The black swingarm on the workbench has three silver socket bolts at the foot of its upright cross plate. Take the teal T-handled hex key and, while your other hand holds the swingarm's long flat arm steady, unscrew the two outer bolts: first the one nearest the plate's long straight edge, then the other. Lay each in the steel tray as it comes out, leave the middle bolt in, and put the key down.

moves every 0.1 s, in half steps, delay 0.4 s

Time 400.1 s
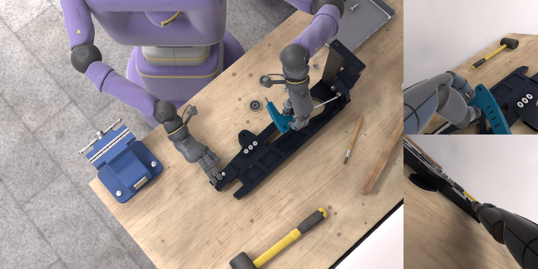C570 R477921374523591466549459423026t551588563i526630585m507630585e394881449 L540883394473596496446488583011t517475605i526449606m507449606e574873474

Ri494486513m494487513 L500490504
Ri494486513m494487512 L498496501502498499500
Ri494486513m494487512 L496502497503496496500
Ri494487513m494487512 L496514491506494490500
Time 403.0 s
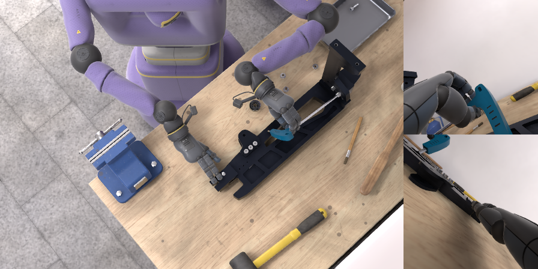C570 R477921374523591466549459423026t551588563i526630584m507630584e394881449 L541891390547559434448579534011t517475605i526449606m507449606e570884472

Ri494486513m494487513 L492492497500502504500
Ri494486513m494487513 L488494499514508511500
Ri494486513m494487513 L484496499533512522500
Ri494486513m494487513 L483496501549518532500
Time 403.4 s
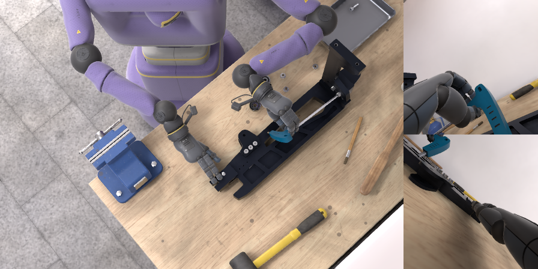C570 R477921374523591466549459423026t551588563i526630584m507630584e394881449 L540892389546563438448576538011t517475605i526449606m507449606e569884470

Ri494486513m494487513 L482496504560522538500
Ri494486513m494486513 L484494508566524542500
Ri494486513m494486513 L485492510570526544500e494470487
Ri494486513m494487513 L486492509564526541500e490472483
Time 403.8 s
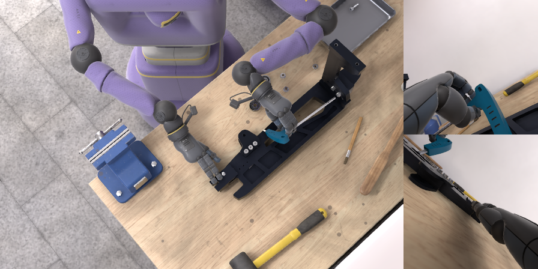C570 R477921374523591466549459423026t551588563i526630584m507630584e394881449 L537892388534577446442562553011t517475605i526449606m507449606e570881470

Ri494486513m494487512 L491492509546520531500
Ri494486513m494487512 L493494508529512519500
Ri494486513m494487512 L498496505513504509500
Ri494487513m494487512
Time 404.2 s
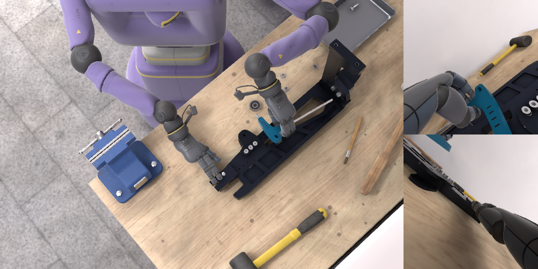C570 R477921374523591466549459423026t551588563i526629585m507629585e394881449 L533892391501599487444511582011t517475605i526449606m507449606e569875468

Ri494487513m494487512
Ri494487513m494487512
Ri494487513m494487512 L504492503497498504500
Ri494486513m494487512 L520476504493494512500
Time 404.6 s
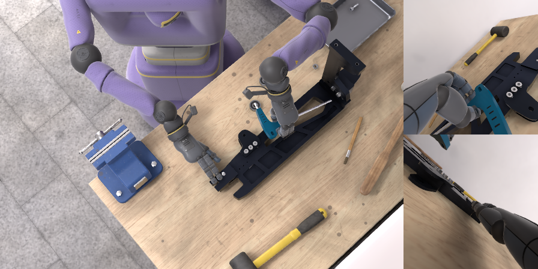C570 R477921374523591466549459423026t551588563i526629585m507629585e394881449 L532891392488599506450489586011t517475605i526449606m507449606e568874467

Ri494486513m494487513 L532462507487492519500
Ri494486513m494487513 L535460508487492519500
Ri494487513m494487512 L528468507490492516500
Ri494487513m494487512 L515482504
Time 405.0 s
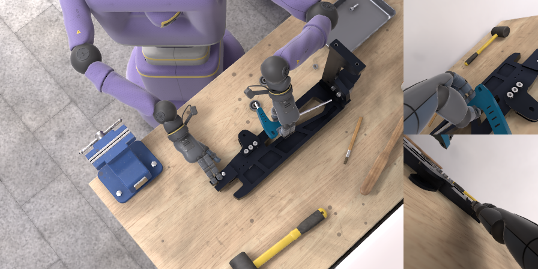C570 R477921374523591466549459423026t551588563i526630585m507630585e394881449 L534889393484599504449489585011t517475605i526449606m507449606e570874469

Ri494487513m494487512 L505492502497498504500
Ri494487513m494487512 L502496504
Ri494487513m494487513 L501496506
Ri494487513m494487513 L499492507
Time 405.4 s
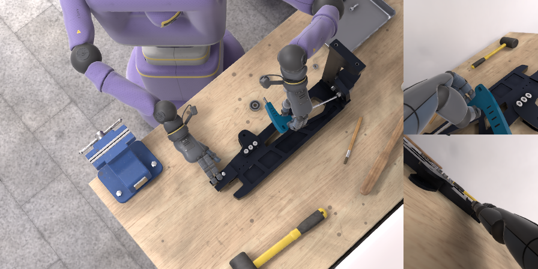C570 R477921374523591466549459423026t551588563i526630585m507630585e394881449 L540883394473596495446489583011t517475605i526449606m507449606e574873474

Ri494487513m494487513 L498490505
Ri494486513m494487513 L500488504t505463480i500524486m500515493
Ri494487513m494487512 L499490503502500499500
Ri494487513m494487512 L497496499503498496500
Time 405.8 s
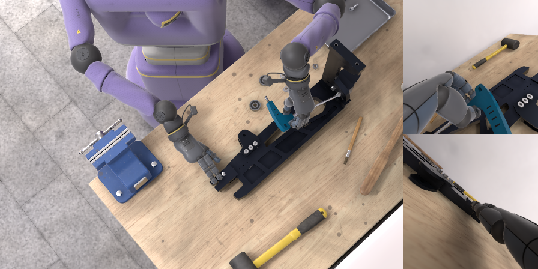C570 R477921374523591466549459423026t551588563i526630585m507630585e394881449 L540882394472596495446489583011t517475605i526449606m507449606e574873475

Ri494487513m494487512 L497508493506496493500
Ri494487513m494487512 L497520488510494489500
Ri494487512m494487512 L498528486513492485500
Ri494487512m494487512 L499532485512490483500
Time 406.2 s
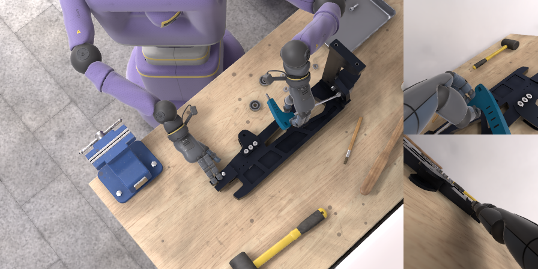C570 R477921374523591466549459423026t551588563i526630585m507630585e394881449 L540881395473596496445489583011t517475605i526448606m507448606e574872474

Ri494487512m494487512 L499532489512492483500
Ri494487513m494488512 L495530498510500484500
Ri494487513m494488512 L493524503505504487500
Ri494487513m494487512 L495512504503502492500
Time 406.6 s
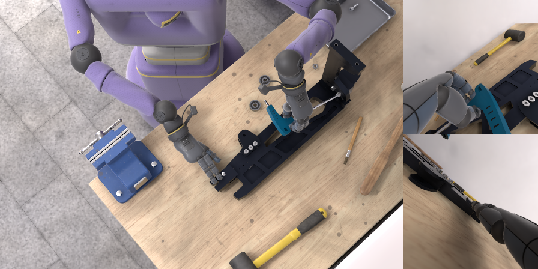C570 R477921374523591466549459423026t551588563i526630585m507630585e394881449 L540888391484599503439488578011t517475605i526448606m507448606e570873469

Ri494486513m494487512
Ri494486513m494487512
Ri494487513m494487512
Ri494487513m494487512 L499500503496500497500
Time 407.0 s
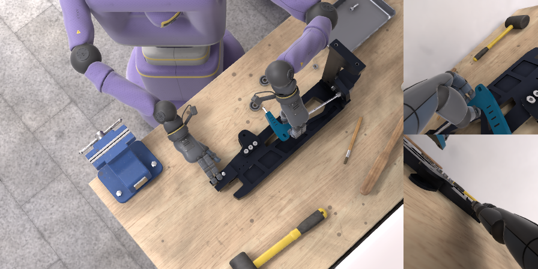C570 R477921374523591466549459423026t551588563i526630584m507630584e394881449 L540892391492599507440490579011t517475605i526448606m507448606e568874467

Ri494487513m494487512 L497506504486500489500
Ri494487513m494487512 L495506504470498479500
Ri494487513m494487513 L498498505452494470500
Ri494487513m494487513 L500490504439488465500e520510528
Ri494487513m494487513 L499490503434486463500
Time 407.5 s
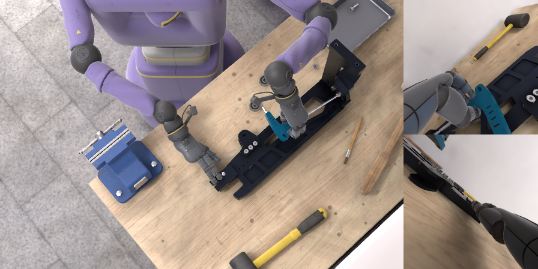C570 R477921374523591466549459423026t551588563i526630584m507630584e394881449 L539893391495600503439495579011t517475605i526448606m507448606e569875468

Ri494486513m494487513 L500490500434484463500
Ri494486513m494487513 L500492500438484463500
Ri494486513m494487513 L499494498446486466500
Ri494486513m494487513 L498496501458490473500
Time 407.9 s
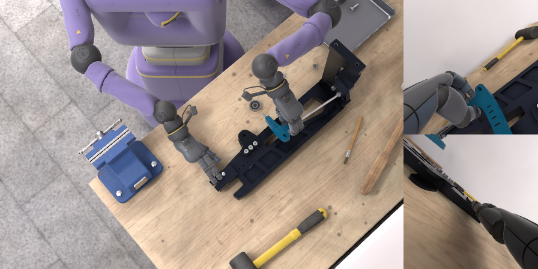C570 R477921374523591466549459423026t551588563i526630584m507630584e394881449 L540892391517593469438535570011t517475605i526448606m507448606e573878473

Ri494486513m494487513 L496498502476494483500
Ri494486513m494487513 L496502500497496493500
Ri494486513m494487513 L494506496509498500500
Ri494486513m494487513 L493502494510500502500
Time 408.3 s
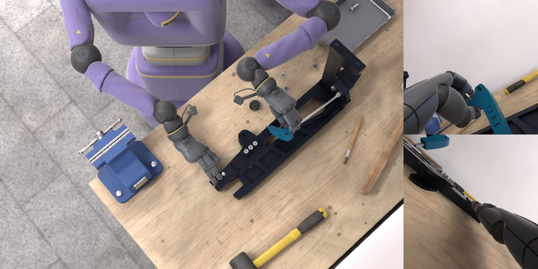C570 R477921374523591466549459423026t551588563i526630584m507630584e394881449 L541891390542565437446574540011t517475605i526448606m507448606e571884473

Ri494486513m494487513 L491498495
Ri494486513m494487513 L491494495501502502500
Ri494486513m494487513 L492492497503504507500
Ri494486513m494487513 L488494499521508517500e501484497
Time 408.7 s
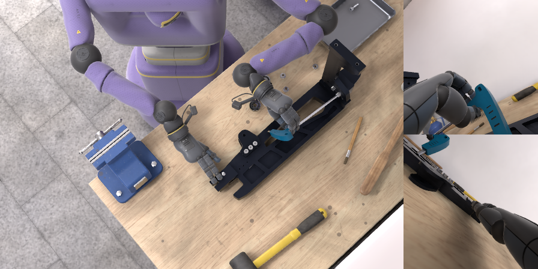C570 R477921374523591466549459423026t551588563i526630585m507630585e394881449 L540892389546562437448577537011t517475605i526448606m507448606e570885471

Ri494486513m494487513 L486496502539514526500e508474503
Ri494486513m494487513 L485496505554520534500e509468505
Ri494486513m494487513 L486496509563524539500
Ri494486513m494487513 L488494512567526543500
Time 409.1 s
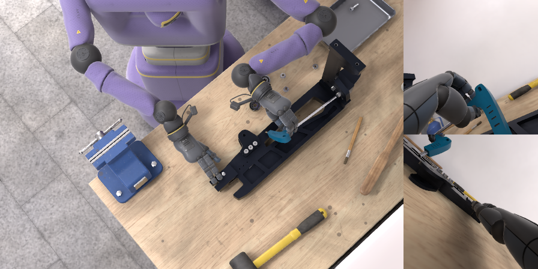C570 R477921374523591466549459423026t551588563i526630585m507630585e394881449 L538892389540569440445570545011t517475605i526448606m507448606e570883470

Ri494486513m494487513 L488492512570526544500
Ri494486513m494487513 L493488512556522540500
Ri494486513m494487513 L498488510539516530500
Ri494486513m494487513 L512480507516506524500
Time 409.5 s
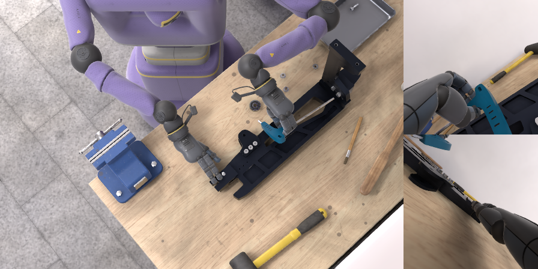C570 R477921374523591466549459423026t551588563i526630585m507630585e394881449 L535892390515593468441535573011t517475605i526448606m507448606e571877471

Ri494486513m494487513 L521470503499496521500
Ri494486513m494487513 L528464502490492520500
Ri494486513m494487513 L525468501489492519500
Ri494486513m494487513 L516478501493494512500
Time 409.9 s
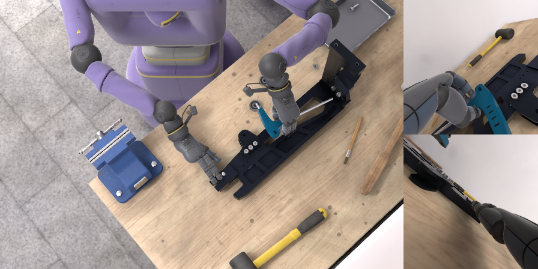C570 R477921374523591466549459423026t551588563i526630585m507630585e394881449 L534889394485599503449490586011t517475605i526448606m507448606e570874470

Ri494486513m494486513 L507490501
Ri494486513m494486513 L504496503
Ri494486513m494487513 L503496505
Ri494486513m494487512 L501492506
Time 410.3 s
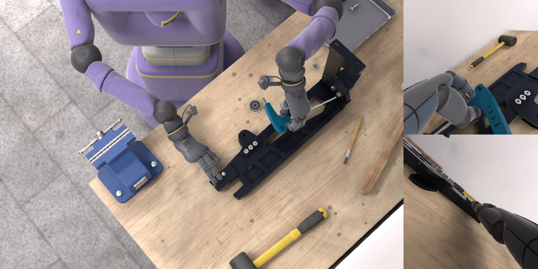C570 R477921374523591466549459423026t551588563i526630585m507630585e394881449 L539883394473596496446488584011t517475605i526448606m507448606e573873474

Ri494486513m494487512 L498490505
Ri494486513m494487512 L498488505
Ri494487512m494487512 L498488505
Ri494487512m494487512 L499494503501498497500
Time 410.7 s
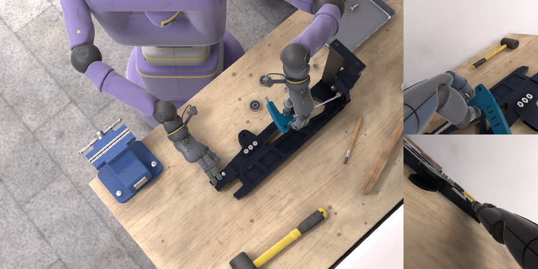C570 R477921374523591466549459423026t551588563i526629585m507629585e394881449 L540883394472596496446488583011t517475605i526448606m507448606e574873475

Ri494487512m494487512 L497502499503496496500
Ri494487513m494487512 L496512491507494492500
Ri494486513m494487512 L498522486511492486500
Ri494486513m494487512 L499530483514492482500
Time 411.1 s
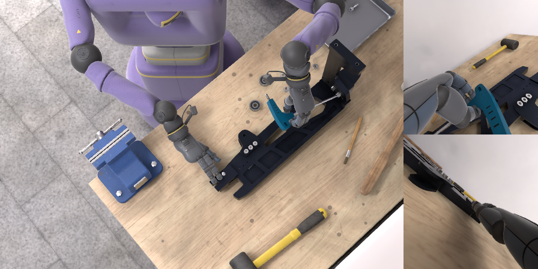C570 R477921374523591466549459423026t551588563i526629585m507629585e394881449 L540881395472596496446488583011t517475605i526448606m507448607e574872475

Ri494487513m494487512 L500532487512492483500
Ri494486513m494487512 L497532493510496484500
Ri494486513m494487512 L494530501508500485500
Ri494487513m494487512 L494520505506502488500
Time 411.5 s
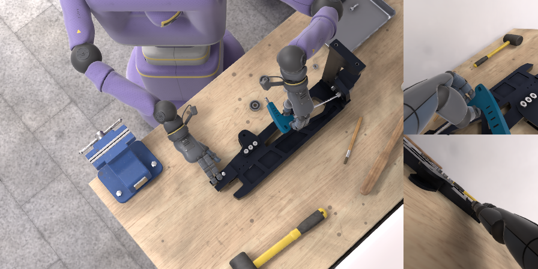C570 R477921374523591466549459423026t551588563i526629585m507629585e394881449 L540886392481598501441488580011t517475605i526448606m507448607e570873470

Ri494486513m494487513
Ri494486513m494487513
Ri494487513m494487512
Ri494487513m494487512
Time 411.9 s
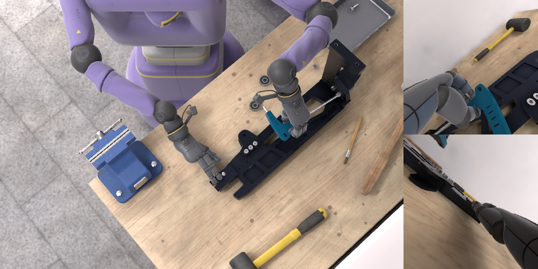C570 R477921374523591466549459423026t551588563i526629585m507629585e394881449 L540892391491599507439489579011t517475605i526448606m507448607e568874467

Ri494487513m494487512 L499502503492500493500e509496509
Ri494487513m494487512 L497506504480500485500
Ri494487513m494487512 L496502506462496476500
Ri494487513m494487513 L498494505447492468500
Ri494487513m494487513 L499490503436488464500
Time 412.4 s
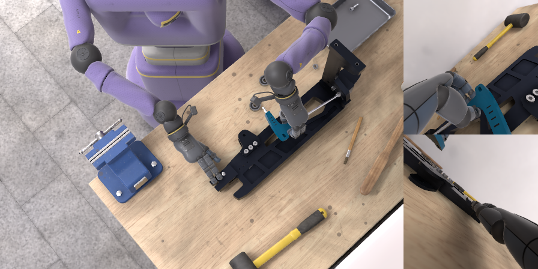C570 R477921374523591466549459423026t551588563i526630585m507630585e394881449 L539892391492600506439490579011t517475605i526448606m507448607e569874468

Ri494487513m494487513 L501492502433484461500
Ri494486513m494487513 L500492500435484462500
Ri494487513m494487512 L500494500441486464500
Ri494487513m494487512 L498494501450488470500
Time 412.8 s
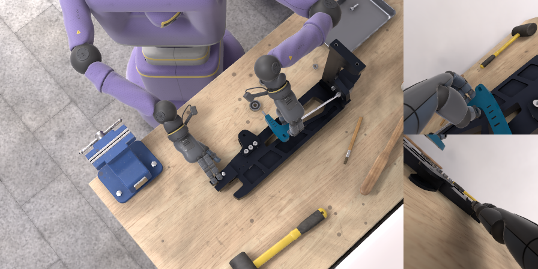C570 R477921374523591466549459423026t551588563i526630584m507630584e394881449 L540893391512596476438527574011t517475605i526448606m507448606e573877473

Ri494486513m494487512 L498496501465490477500
Ri494487513m494487512 L497500499484494485500
Ri494487513m494487512 L496504497505498496500
Ri494487513m494488512 L494504496512500501500
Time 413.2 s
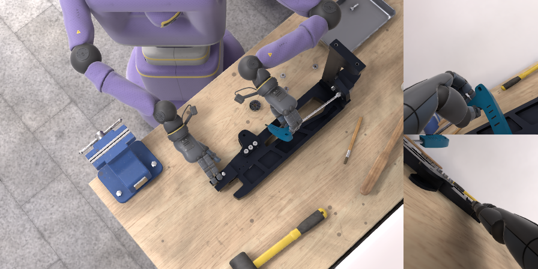C570 R477921374523591466549459423026t551588563i526630585m507630585e394881449 L541891390539570440444570545011t517475605i526448606m507448606e572883473

Ri494487513m494488512 L491500495
Ri494487513m494487512 L491496495501500502500
Ri494487513m494487512 L492492497499500503500
Ri494487513m494487512 L490494498510504511500e500488496
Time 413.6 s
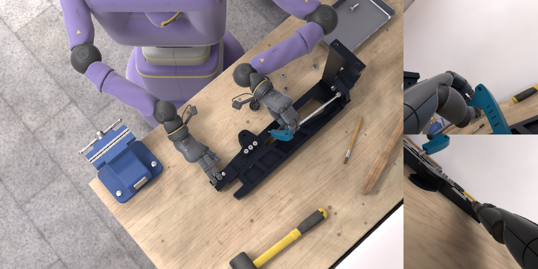C570 R477921374523591466549459423026t551588563i526630585m507630585e394881449 L540892389546562437448577538011t517475605i526448606m507448607e570885471

Ri494487513m494487512 L487496500530512521500e504478500
Ri494487513m494487512 L484496503548518530500e509472505
Ri494487513m494487512 L484496508557522537500
Ri494487513m494487512 L487496510564524541500
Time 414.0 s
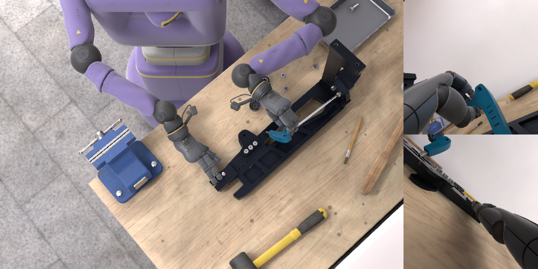C570 R477921374523591466549459423026t551588563i526630585m507630585e394881449 L539892389543566438446574541011t517475605i526448606m507448607e569884470

Ri494487512m494487512 L488494512569526543500
Ri494487512m494487512 L490490511567526543500
Ri494487512m494487512 L494488512550520536500
Ri494487512m494488512 L504484509528512526500
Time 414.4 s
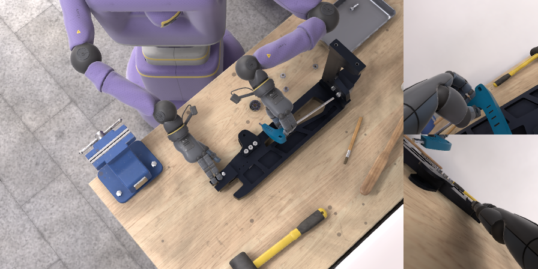C570 R477921374523591466549459423026t551588563i526630585m507630585e394881449 L536892390520590461440542568011t517475605i526448606m507448607e571878471

Ri494487513m494487512 L516476506509502523500
Ri494487513m494487512 L525466501494494520500
Ri494487513m494487512 L527464501489490519500
Ri494487513m494488512 L521470501490492516500
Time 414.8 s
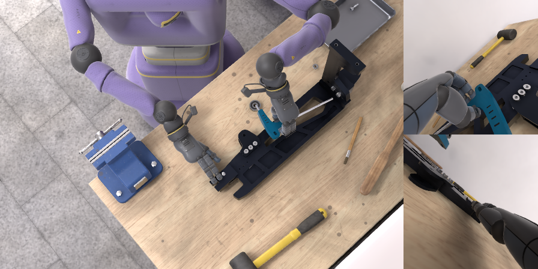C570 R477921374523591466549459423026t551588563i526630585m507630585e394881449 L534891393490599501448494585011t517475605i526448606m507448607e570874469

Ri494487513m494488512 L512484503494496510500
Ri494487513m494487512 L506494504
Ri494486513m494487513 L502496504
Ri494486513m494487513 L500494504
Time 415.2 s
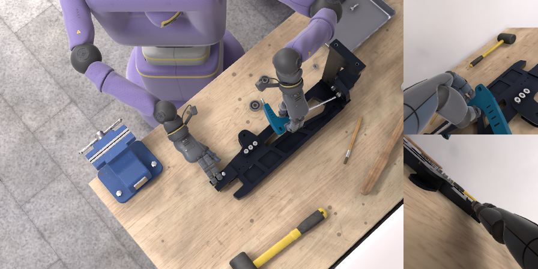C570 R477921374523591466549459423026t551588563i526630584m507630584e394881449 L539884393474597497446488583011t517475605i526448607m507448607e573873473

Ri494486513m494487513 L501492506
Ri494486513m494487513 L501490506
Ri494486513m494487513 L501488506
Ri494486513m494487513 L500490504
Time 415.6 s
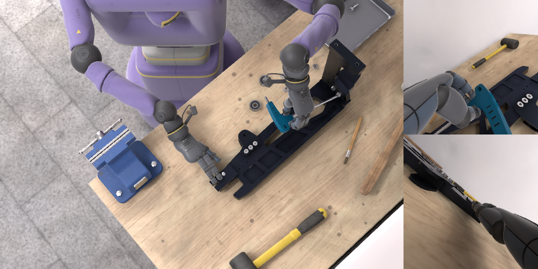C570 R477921374523591466549459423026t551588563i526630584m507630584e394881449 L540883394472596495446489583011t517475605i526448607m507448607e574873475

Ri494486513m494487513 L498498501503498496500
Ri494486513m494487513 L497506495506496495500
Ri494486513m494487513 L497518488508494489500t504464481i500525485m500516492
Ri494486513m494487513 L498526486511492486500e480500472
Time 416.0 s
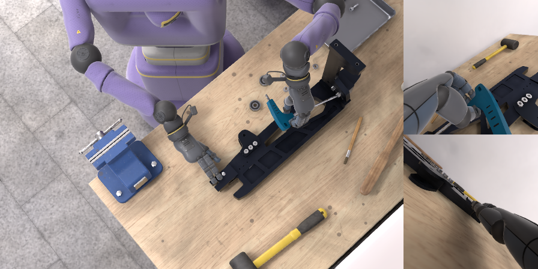C570 R477921374523591466549459423026t551588563i526630584m507630584e394881449 L540881395472596495446489583011t517475605i526448607m507448607e574873475

Ri494486513m494487513 L499532485514490482500e481496474
Ri494486513m494487513 L501532488512492483500e482498475
Ri494486513m494487513 L498530496510498484500e485506483
Ri494486513m494487513 L495526504507502486500
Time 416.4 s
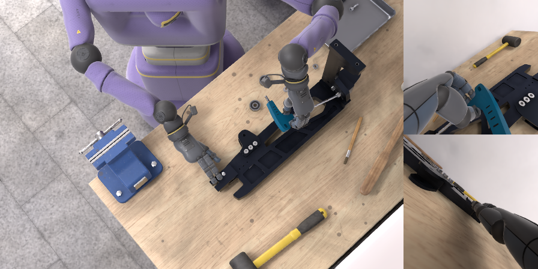C570 R477921374523591466549459423026t551588563i526630584m507630584e394881449 L540885393479598500442488581011t517475605i526448607m507448607e571873471

Ri494486513m494487513 L497516508504502489500
Ri494486513m494487513
Ri494486513m494487513
Ri494486513m494487513
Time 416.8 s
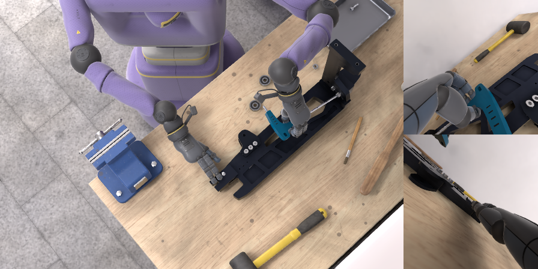C570 R477921374523591466549459423026t551588563i526630584m507630584e394881449 L539891391489599506439489579011t517475605i526448606m507448607e569873467

Ri494486513m494487513 L503500501
Ri494486513m494487513 L496500497
Ri494486513m494487513 L490494494499500503500
Ri494486513m494487513 L494472501492504515500
Ri494486513m494487513 L502454508483506526500
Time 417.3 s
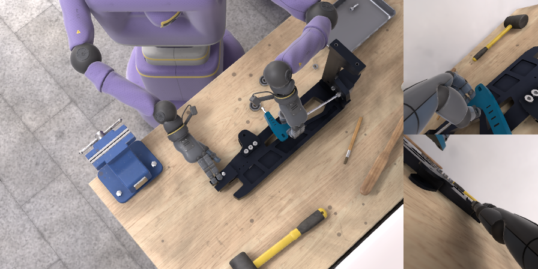C570 R477921374523591466549459423026t551588563i526630584m507630584e394881449 L539892391492599506440490579011t517475605i526448606m507448607e568874467

Ri494486513m494487513 L510454517482506526500
Ri494486513m494487513 L510462517485506520500
Ri494486513m494487513 L507478510493504512500
Ri494486513m494487513 L503490505
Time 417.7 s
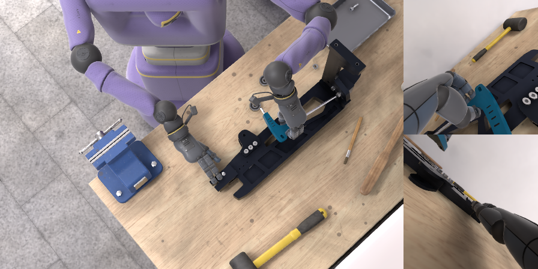C570 R477921374523591466549459423026t551588563i526630585m507630585e394881449 L538889391485599503441489580011t517475605i526448607m507448607e570873469

Ri494486513m494487513 L502496504
Ri494486513m494487513 L500496504
Ri494486513m494487513 L501492506
Ri494486513m494487513 L501488506
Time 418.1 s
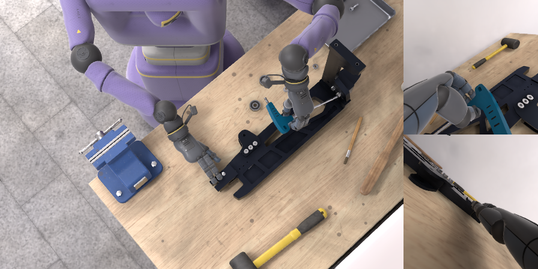C570 R477921374523591466549459423026t551588563i526630585m507630585e394881449 L540883393472596495446488583011t517475605i526448607m507448607e574873474

Ri494486513m494487513 L501488506
Ri494486513m494487513 L500490504
Ri494486513m494487513 L498496501501498497500
Ri494486513m494487513 L497504495504498494500
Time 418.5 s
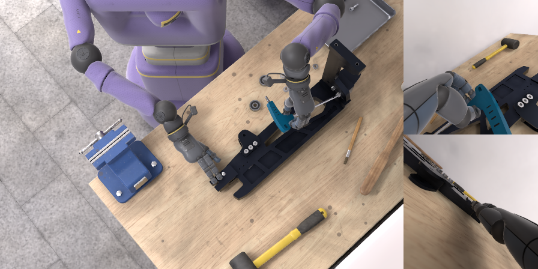C570 R477921374523591466549459423026t551588563i526630585m507630585e394881449 L541882394472596495446488583011t517475605i526448607m507448607e574872475

Ri494486513m494487513 L497518488510494489500
Ri494486513m494486513 L498528486513492485500
Ri494486513m494486513 L498532486512490483500
Ri494486513m494486513 L498532487512492483500
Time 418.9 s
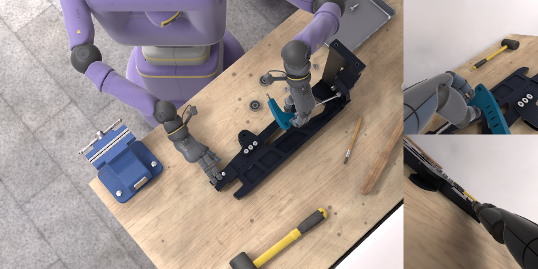C570 R477921374523591466549459423026t551588563i526630585m507630585e394881449 L541881394474597496445488583011t517475605i526448607m507448607e573872474

Ri494486513m494487513 L496530495510498484500
Ri494486513m494487513 L493526503507504486500
Ri494486513m494487512 L495516504
Ri494486513m494487512
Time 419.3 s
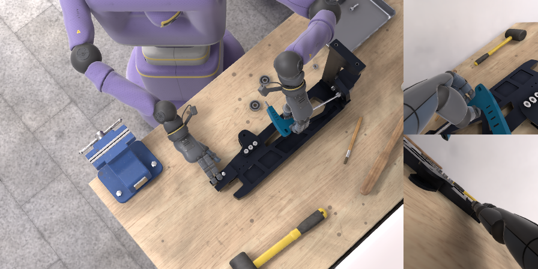C570 R477921374523591466549459423026t551588563i526629585m507629585e394881449 L540887391484599502439488579011t517475605i526448607m507448607e569873468

Ri494486513m494487512 L499498503501500497500
Ri494487513m494487512
Ri494487513m494487512 L501498502500500500500
Ri494487513m494488512 L501498502
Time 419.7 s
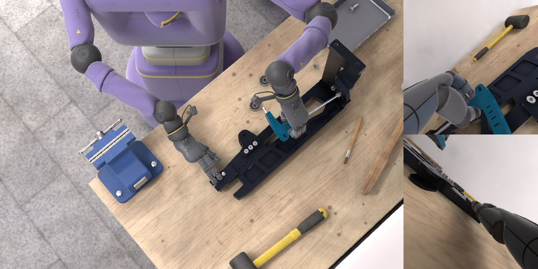C570 R477921374523591466549459423026t551588563i526629585m507629585e394881449 L540892391491599506440490579011t517475605i526448607m507448607e568874467

Ri494487513m494487512 L500500504497500499500
Ri494487513m494487513 L498504505489500490500
Ri494486513m494487513 L496508506475498481500
Ri494486513m494487513 L496502506456494472500
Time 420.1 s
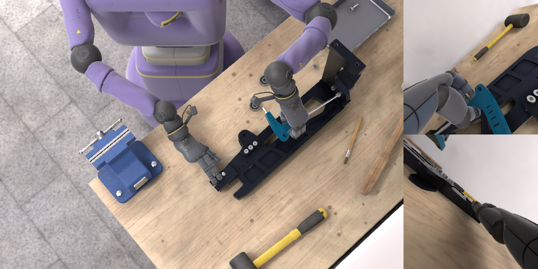C570 R477921374523591466549459423026t551588563i526630585m507630585e394881449 L540892391492599507440490579011t517475605i526448607m507448607e568874467

Ri494486513m494487512 L500494504442490466500e520512528
Ri494486513m494487512 L501490502434486463500
Ri494487513m494487512 L501490502433484461500
Ri494487513m494487512 L501492502435486462500
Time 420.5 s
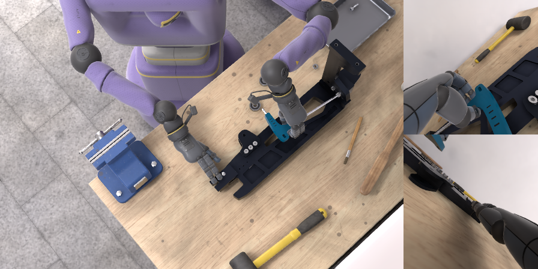C570 R477921374523591466549459423026t551588563i526630585m507630585e394881449 L539894391502600494438506579011t517475605i526448607m507448607e571876471

Ri494487513m494487512 L500494500443486465500
Ri494487513m494487512 L498496501456488472500
Ri494487513m494487512 L496498502471492481500
Ri494487513m494487512 L496502500493496490500e493502490
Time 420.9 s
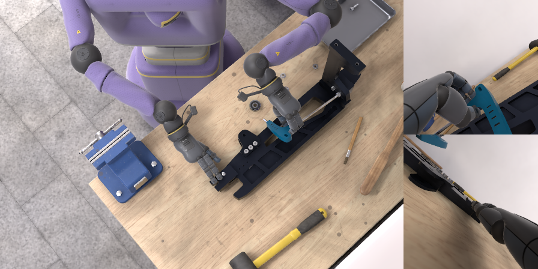C570 R477921374523591466549459423026t551588563i526630585m507630585e394881449 L540892390530582451440556557011t517475605i526448606m507448607e572881474

Ri494487513m494487512 L495506498510498498500
Ri494487513m494487513 L493504494512500501500
Ri494487513m494487513 L490500494
Ri494486513m494487513 L491494495501502502500
